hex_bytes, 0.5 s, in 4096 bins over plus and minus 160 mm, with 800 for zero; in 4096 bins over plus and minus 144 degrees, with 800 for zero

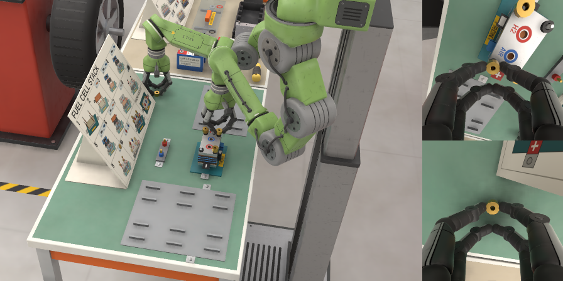R -132 1282 1668, -1 100 -1, -99 -1 -11, 14, tips 18 -15 147, 18 16 147, -18 5 143, -18 -7 143. L 80 1203 1385, 0 100 0, -96 0 -26, 14, tips 19 15 146, 18 -15 146, -18 -6 142, -18 6 143. Base. Camera 1296, 3 67 74, 100 -5 0

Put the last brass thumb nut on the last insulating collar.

800800800800800800FFF80080080080080080080080080080080080086C73A8077FA803B2DFED8038348188007C78268007C382980084582A800800800
